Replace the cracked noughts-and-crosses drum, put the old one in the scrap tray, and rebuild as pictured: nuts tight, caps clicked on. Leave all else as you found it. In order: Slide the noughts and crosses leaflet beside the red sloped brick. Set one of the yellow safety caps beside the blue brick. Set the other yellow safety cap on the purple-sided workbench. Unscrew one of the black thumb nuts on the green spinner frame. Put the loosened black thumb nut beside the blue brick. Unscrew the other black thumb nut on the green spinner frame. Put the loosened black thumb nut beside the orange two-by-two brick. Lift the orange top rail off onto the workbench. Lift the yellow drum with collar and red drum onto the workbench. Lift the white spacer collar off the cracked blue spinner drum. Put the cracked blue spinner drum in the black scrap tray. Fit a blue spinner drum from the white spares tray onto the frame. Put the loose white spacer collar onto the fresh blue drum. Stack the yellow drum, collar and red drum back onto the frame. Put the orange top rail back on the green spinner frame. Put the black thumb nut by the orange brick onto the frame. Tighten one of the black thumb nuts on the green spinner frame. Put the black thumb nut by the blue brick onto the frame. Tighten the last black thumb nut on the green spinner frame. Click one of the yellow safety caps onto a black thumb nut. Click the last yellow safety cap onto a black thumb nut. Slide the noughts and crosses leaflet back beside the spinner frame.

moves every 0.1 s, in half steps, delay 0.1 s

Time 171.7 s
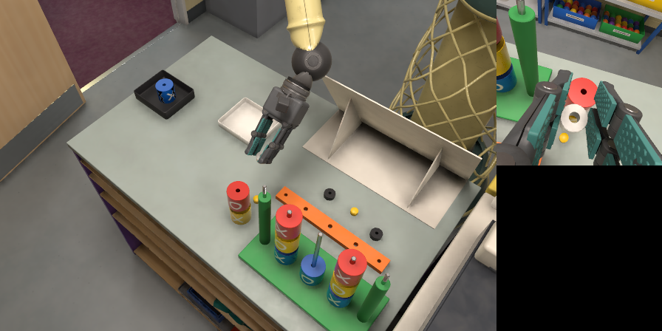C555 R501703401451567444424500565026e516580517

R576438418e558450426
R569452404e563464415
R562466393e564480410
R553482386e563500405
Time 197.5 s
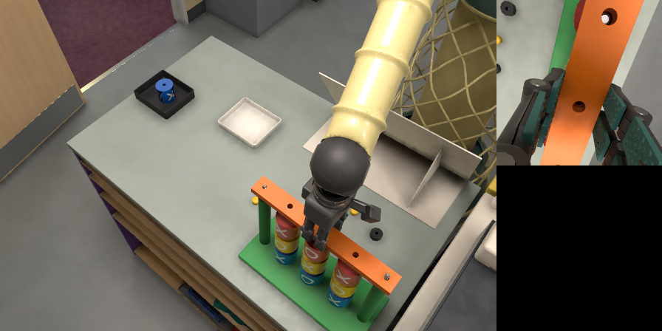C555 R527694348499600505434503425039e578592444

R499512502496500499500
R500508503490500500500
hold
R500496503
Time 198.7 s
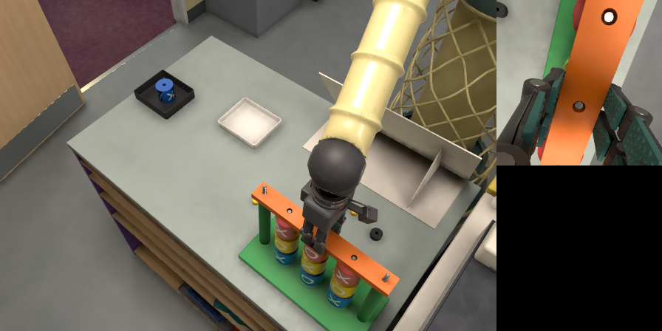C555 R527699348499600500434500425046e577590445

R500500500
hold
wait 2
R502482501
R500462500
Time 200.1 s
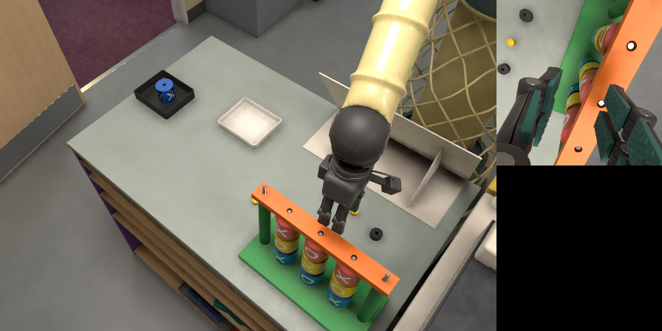C555 R537688355500600500445499417045e582572450

R570590547502466501500
R562598541501466498500
R556602539501466498500e501526486
R553604539500466500500e503534481
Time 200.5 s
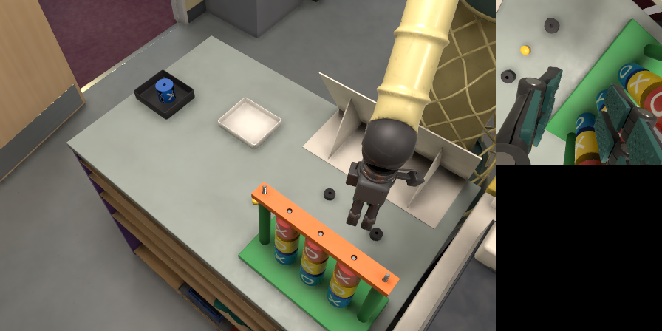C555 R552706365499600500468500405045e585571450

R553604536500466500500e500542482
R550606534500466500500e498550480
R545604530498468499500e499552479
R541594529498472499500e500550482
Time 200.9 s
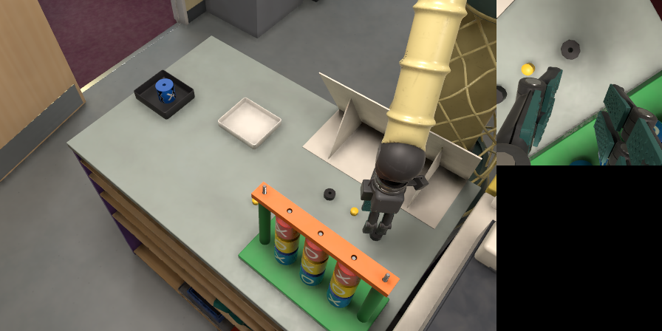C555 R563729372499600500493500400045e585580446

R531568523500480500500
R520540514500488500500
R508516506500494500500
hold
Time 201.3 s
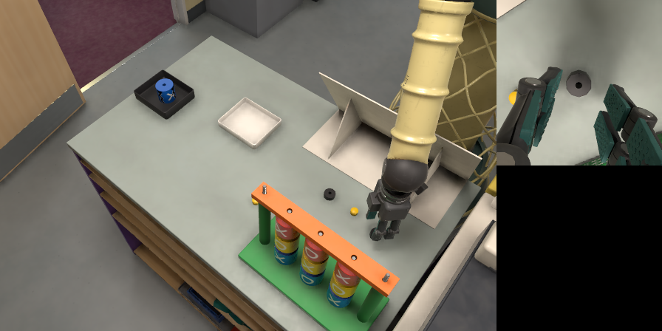C555 R570745377500600500509500400045e585588442

R500500500
hold
hold
hold
R499510502
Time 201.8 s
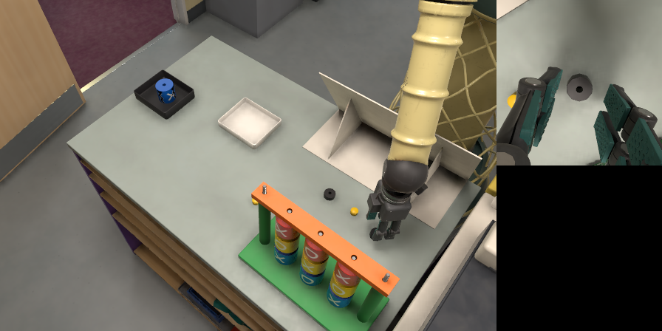C555 R571746377500600500510500401045e585589442

R499522502
R500534500
R500540497
R501536498
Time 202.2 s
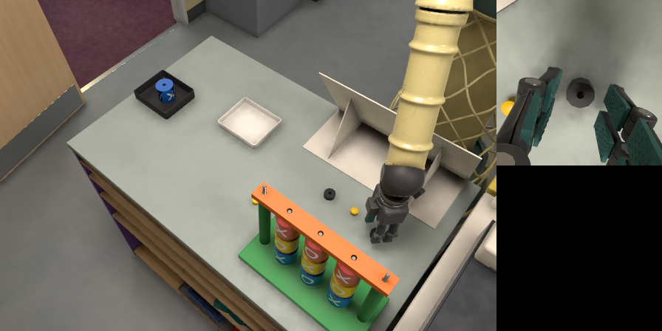C555 R570751377500600500510500401045e585592441

R502528501
R500514500
hold
hold
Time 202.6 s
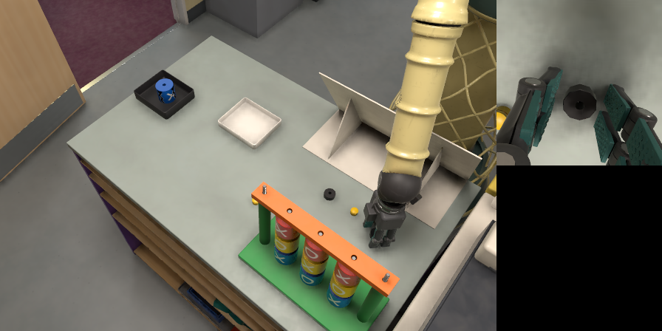C555 R570756377500600500510500401045e584598440

R502498501500500500460
R503500500500500500460
R501500498500500500460
R500500500
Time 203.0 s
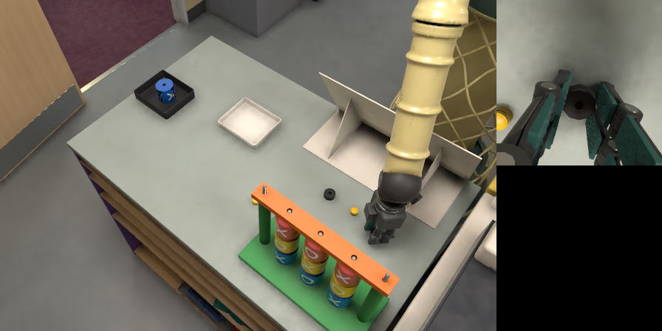C555 R571756377500600500510500401026e585598440

hold
hold
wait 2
R500486500
R501468498500498500500
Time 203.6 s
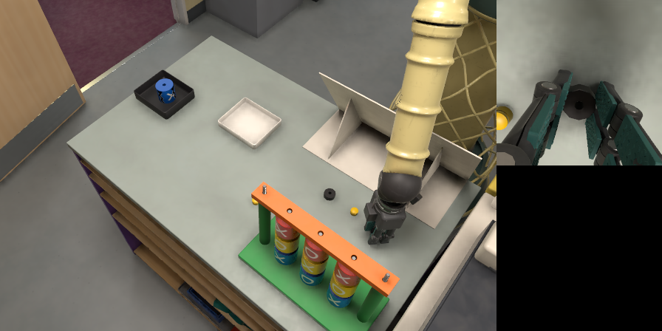C555 R570756377500600500510500401026e584598440

R499442486500494500500
R495420475500490500500
R491406461500484500500
R488402451500478500500e496452517
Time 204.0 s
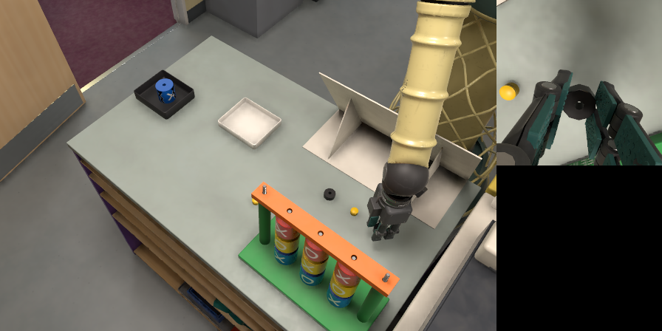C555 R570742373499600500516500401026e584590442

R486400444500476500500e496462515
R487402440500476500500e490470515
R486402439500474500500e490478512
R484402440500474500500e491484508
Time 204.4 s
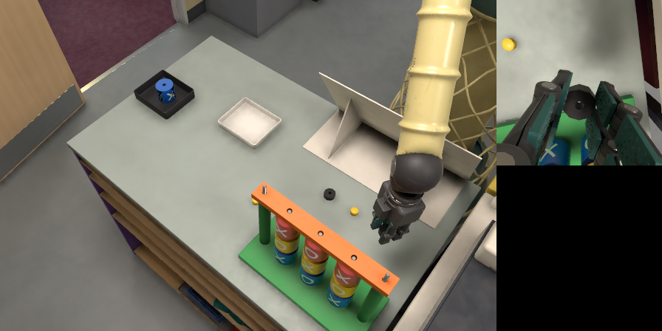C555 R567721361499600500533500406026e583581446

R484404438500474500500e493492505
R485406433500474500500
R485412430500474500500
R483418426500472500500
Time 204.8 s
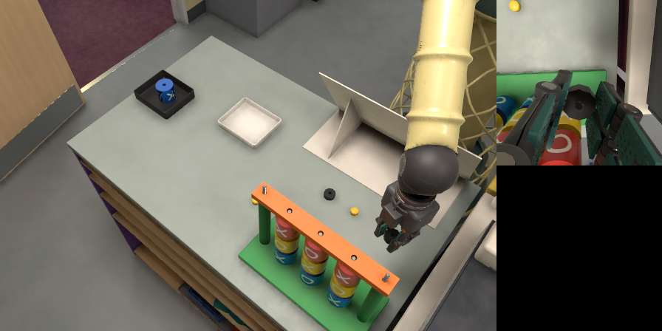C555 R563700347499600500552500414026e582579447

R481434422500474500500
R483450423500476500500
R487474440500482500500
R492492460497490500500
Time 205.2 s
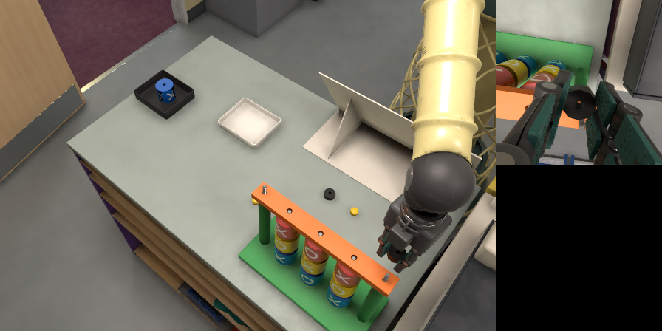C555 R559686331500600501567501426026e582589443

R495500481497496500500
R499500494
hold
hold
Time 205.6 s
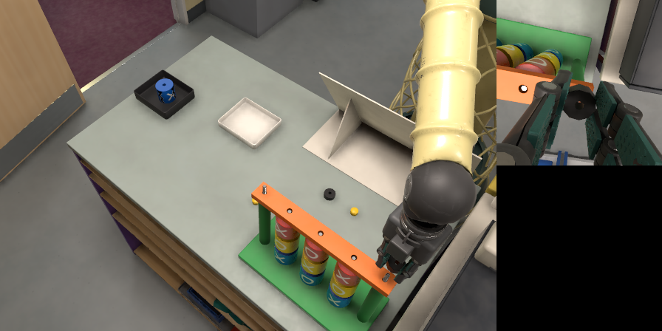C555 R558686327500600500569500428026e583597441

hold
hold
hold
R501500498
hold
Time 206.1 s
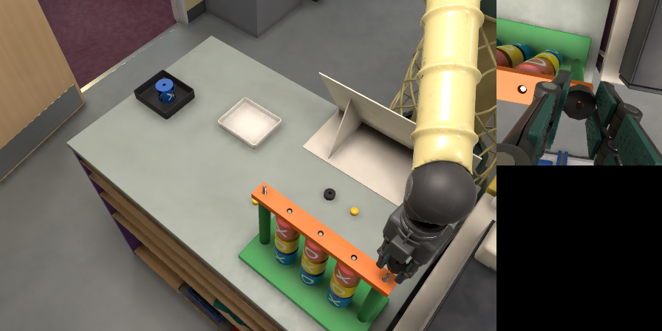C555 R558686327500600500569500428026e584597441

hold
hold
hold
R491500492
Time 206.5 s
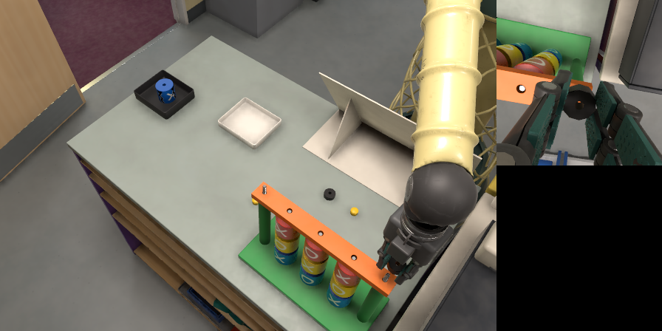C555 R558686327500600500569500428026e584598440

R482502485
R483510486
R489518491
R497516497
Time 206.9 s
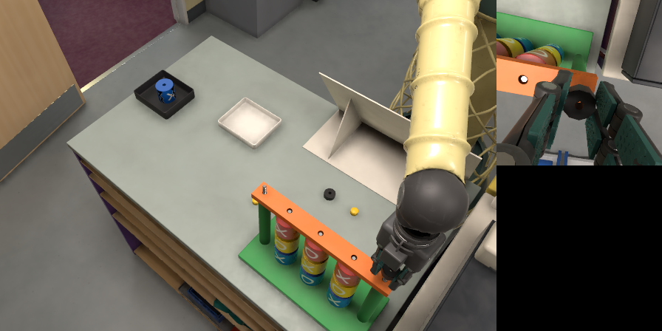C555 R555687325500600500569500428026e584604439

R500512500
hold
hold
hold
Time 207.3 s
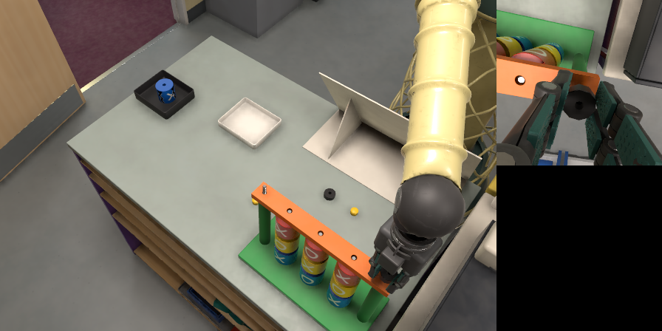C555 R554690324500600500569500428026e584608438

hold
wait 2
R503508500
R503518500
R503520500
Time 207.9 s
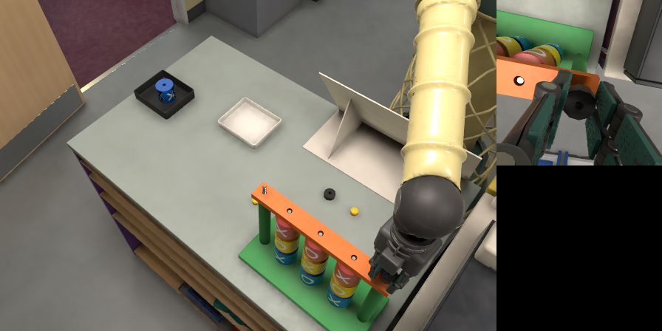C555 R555691324500600500569500428026e584608438

R502516501500504500500
R502510501500528500500
R502504501500556500500
R502502501500582500500
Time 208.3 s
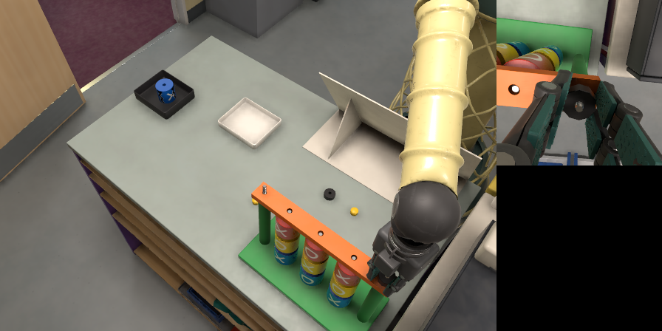C555 R554693324500600500558500418026e585610438

R502502501500600500500
R502502501500606500500
R503502500500606500500
R502502501500608500500
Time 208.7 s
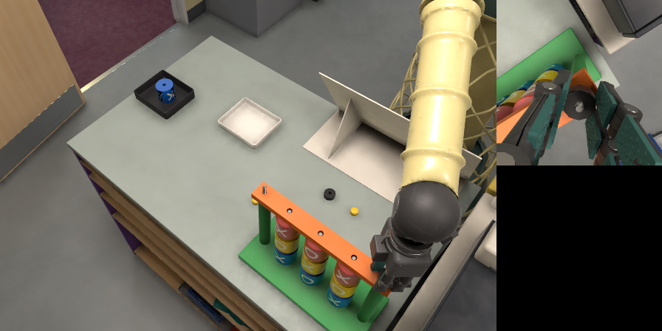C555 R554693324499600500489500401026e586609437

R502502501500608500500
R502502501500606500500
R502502501500606500500
R502502501500606500500
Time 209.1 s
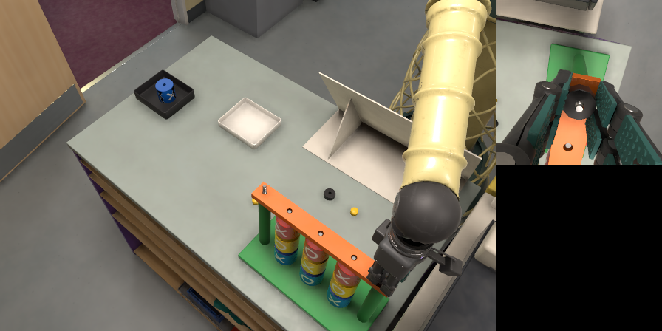C555 R554693324499600500421499439026e588609437

R502502501500606500500
R502502501500606500500
R502502501500608500500
R502502501500608500500
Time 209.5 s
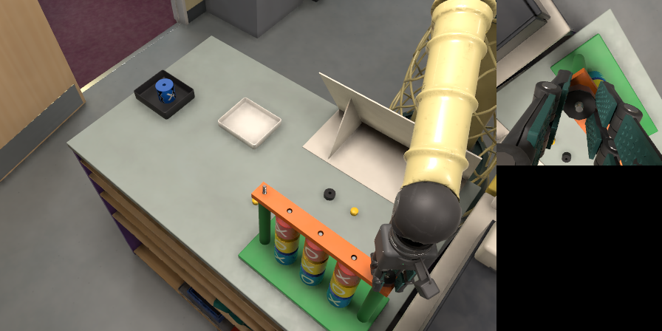C555 R554693324499600500401499514026e591609436

R502502501500606500500
R502502501500606500500
R502502501500606500500
R502502501500606500500
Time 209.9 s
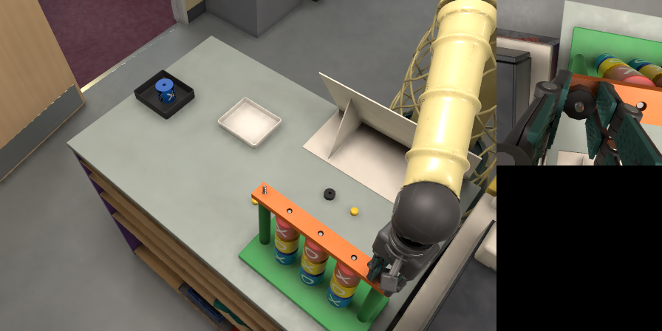C555 R554693324499600500441500581026e593609435

R502502501500608500500
R503502500500606500500
R503502500500606500500
R503502500500608500500
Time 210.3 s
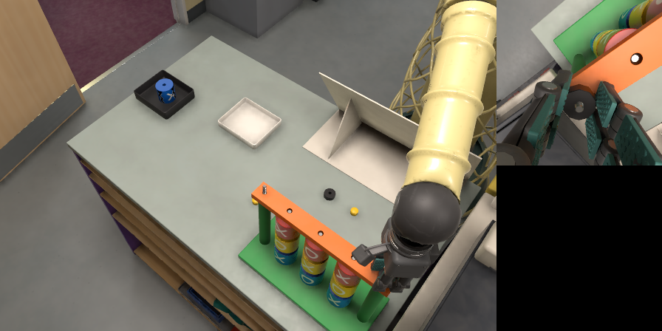C555 R554693324499600500516500599026e595610435

R502502501500608500500
R502502501500606500500
R502502501500602500500
R503502500500590500500
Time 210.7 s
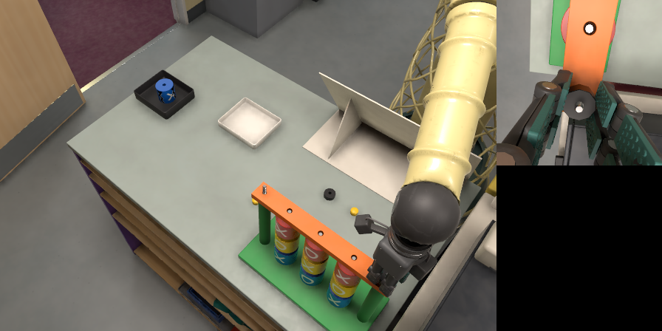C555 R554693324500600500582500557026e596610434

R503502500500572500511
R503502500500542500500
hold
hold
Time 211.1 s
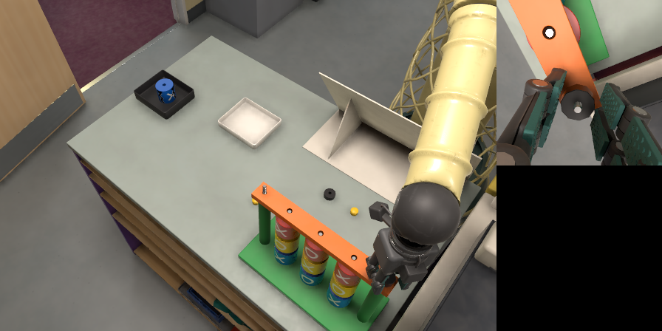C555 R554694324500600500599500516037e598611434

R499498502499494502500
R499498502500470500500
R502498501500444500500
R500500500500418500500
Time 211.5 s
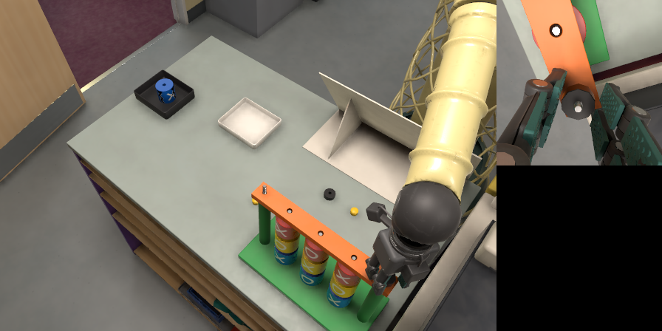C555 R554694324500600500595500531037e598610434

R501498498500402500500
R502500501500396500500
R502500501500394500500
R500498500500394500500
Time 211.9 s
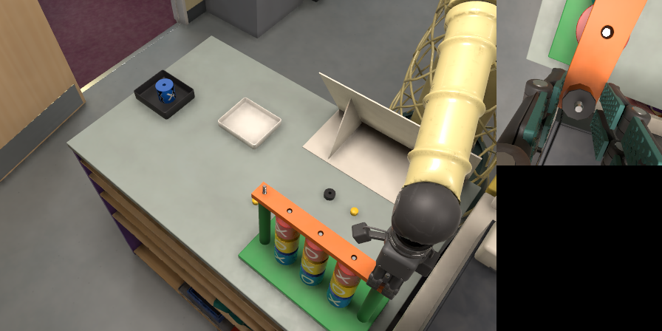C555 R554694324499600500550500587037e596610434

R500500500500394500500
R500500500500394500500
R502498501500394500500
R502498501500394500500
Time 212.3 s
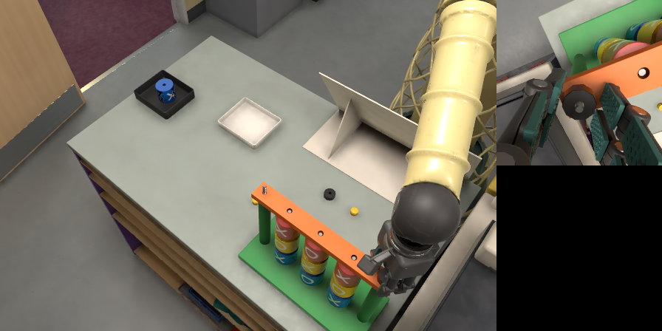C555 R554694324500600500473500596037e594609435

R500498500500394500500
R500500500500394500500
R500500500500396500500
R500500500500394500500
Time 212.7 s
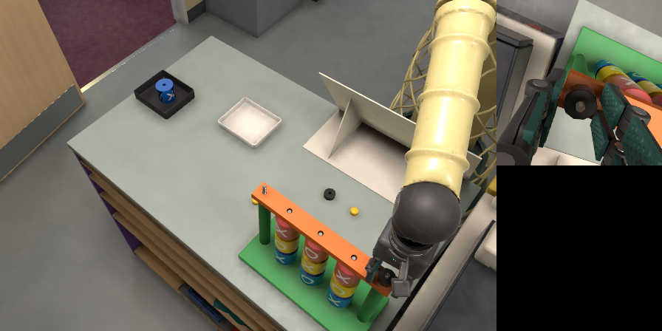C555 R555694324500600500412500547037e592609435

R502498501500394500500
R502500501500394500500
R500500500500394500500
R500500500500394500500
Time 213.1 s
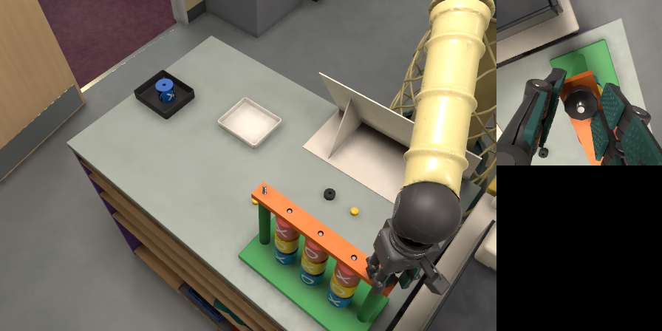C555 R555694324499600500405500470037e590609436

R500498500500394500500
R500498500500394500500
R502500501500394500500
R502500501500394500500
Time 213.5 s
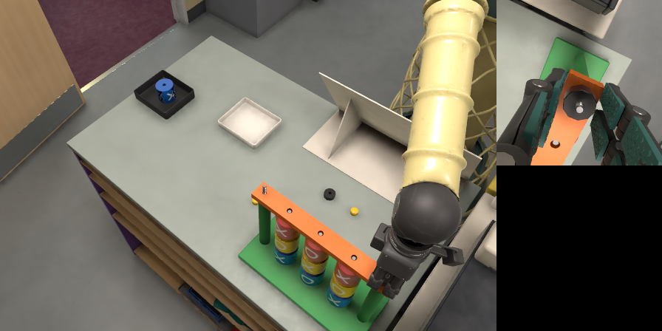C555 R555694324499600500455500411037e588610437

R500500500500396500500
R500500500500396500500
R500500500500398500500
R500498500500410500500
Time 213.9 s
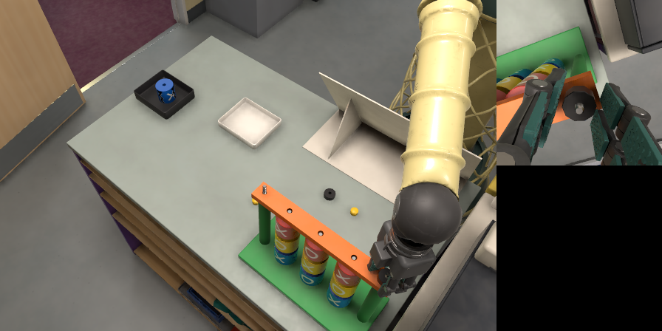C555 R555694324499600500532500405037e586610437

R502498501500428500500
R502498501500458500500
hold
R500500500
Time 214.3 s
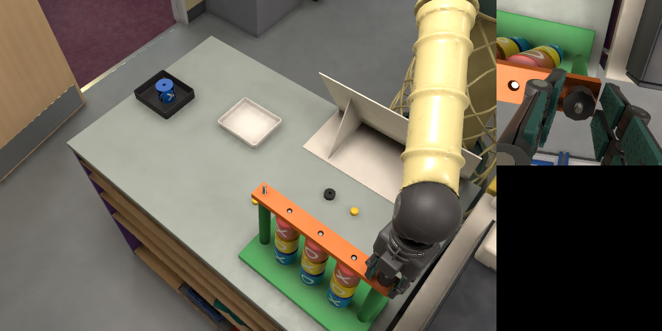C555 R555694324499600500569501428037e585610438

hold
R500500500500500500462
hold
hold
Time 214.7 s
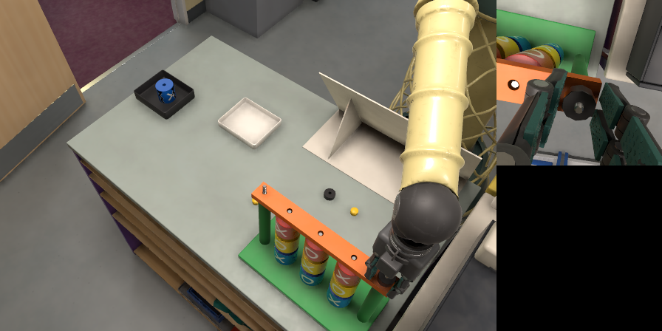C555 R555694324499600500569501428030e585610438

hold
R502500501500506500500
R502500501500530500500
R503500500500556500500
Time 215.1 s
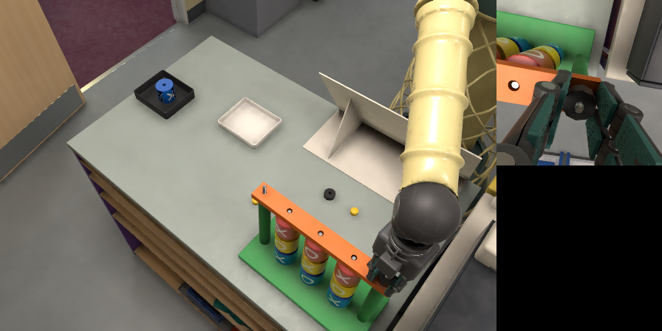C555 R554694324499600500566501425027e585610438

R503500500500582500500
R503500500498598499500
R503500500500606500500
R502500501500606500500
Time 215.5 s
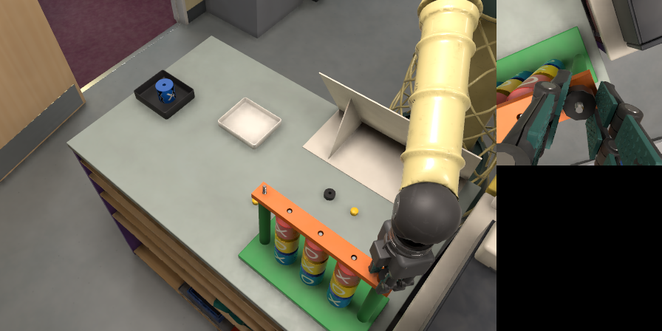C555 R554694324499600500508500400027e586610437

R502500501498606499500
R502500501500606500500
R502500501500606500500
R502500501500604500500
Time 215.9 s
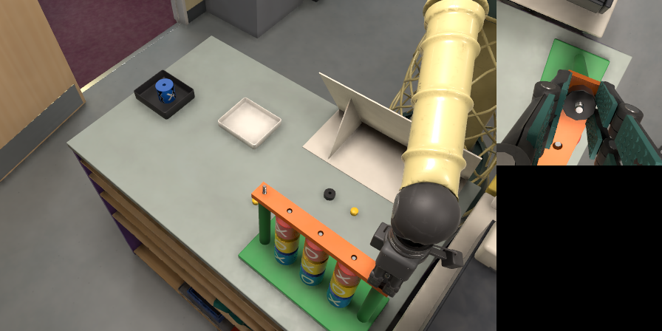C555 R554694324500600500434500425027e588610437

R502500501500606500500
R502500501500606500500
R502500501500606500500
R502500501500606500500
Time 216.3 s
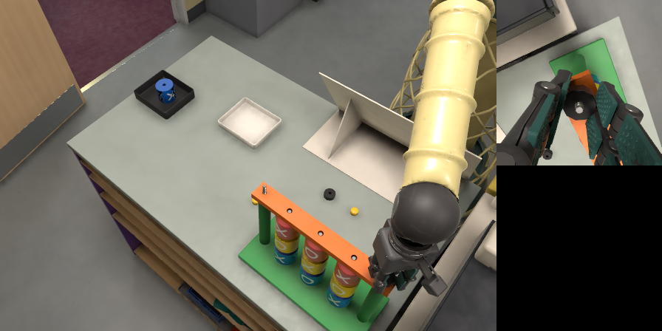C555 R554694324500600500400500495027e590609436

R502500501500606500500
R502500501500606500500
R502500501500606500500
R502500501500606500500
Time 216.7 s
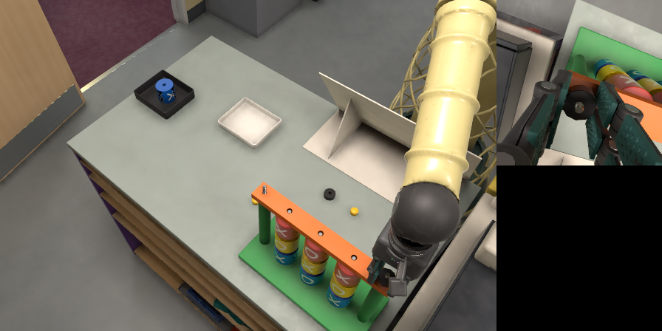C555 R554694324499600500427500568027e592609435

R502500501500606500500
R502500501500606500500
R503500500500606500500
R503500500500606500500
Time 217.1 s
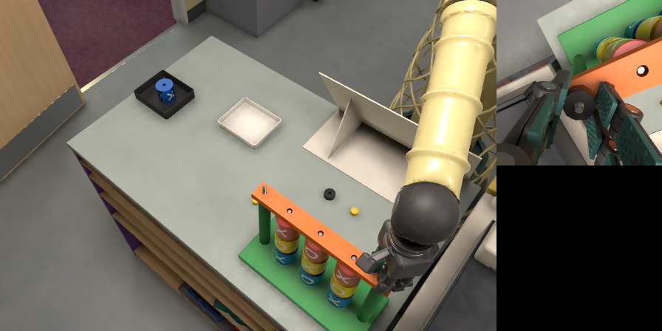C555 R554694324499600500498500600027e594609435

R503500500500604500500
R502500501500606500500
R502500501500606500500
R503500500500604500500
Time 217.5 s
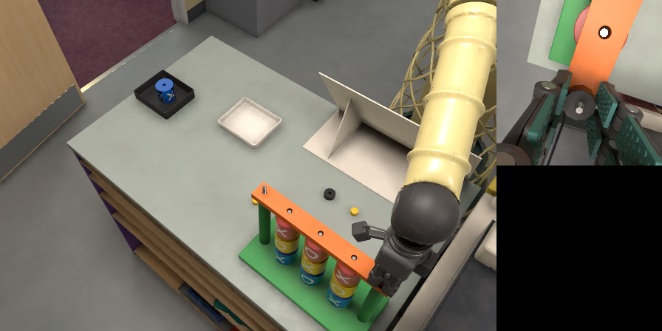C555 R554694324499600500570501572027e596610434

R503500500500590500500
R503500500500572500510
R503500500500542500500
hold
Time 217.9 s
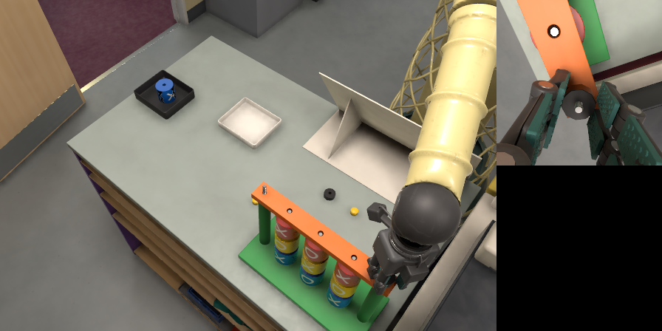C555 R554694324499600500598501519037e598611434

hold
R499498502500494500500
R499498502500472500500
R500498500500444500500
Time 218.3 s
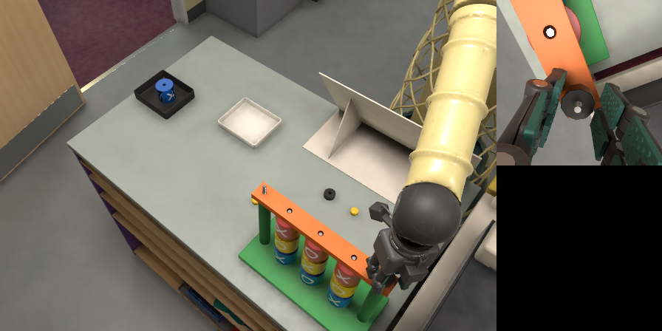C555 R554694324499600500598501521037e598611434

R500500500500418500500
R500500500500400500500
R500500500500394500500
R502500501500394500500
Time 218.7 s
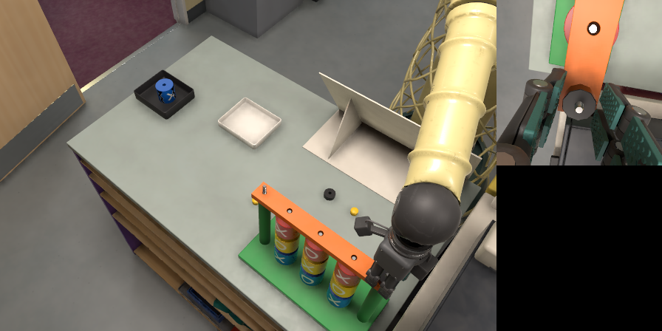C555 R554694324499600500566500575037e596610434

R502500501500396500500
R500498500500394500500
R500500500500394500500
R500500500500394500500
